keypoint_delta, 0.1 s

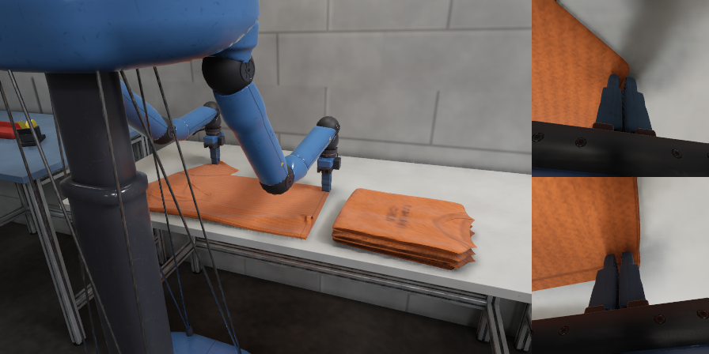R 199 584 1245, 1 100 0, 37 0 93, 7. L -237 585 1546, 0 100 0, 37 0 93, 6. Base. Camera 599, -1 40 92, 100 3 0

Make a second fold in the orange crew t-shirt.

R499503497500500503497501495 L499503496499501495502501504 B500500500
